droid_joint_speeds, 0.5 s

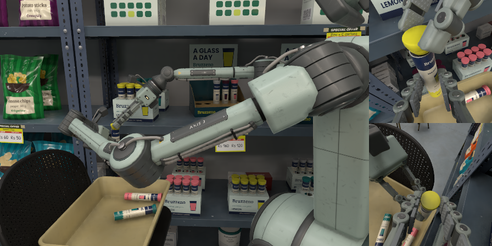R joints 84 -2 -86 45 -82 43 -20, 765 209 771, 37 64 -67, 87 -50 0, 33. L joints 54 36 -37 53 -81 65 -67, 765 232 686, 42 -71 -56, -86 -50 0, 27. Torso joints 218. Camera -111 674 1028, 72 -64 -26, -67 -75 0

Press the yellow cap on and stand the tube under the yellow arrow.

[-0.09, -0.02, 0.01, -0.06, 0.02, -0.04, -0.09, 0.80, 0.00, 0.00, 0.00, -0.02, 0.01, 0.01, -0.03, 0.85, 0.000]
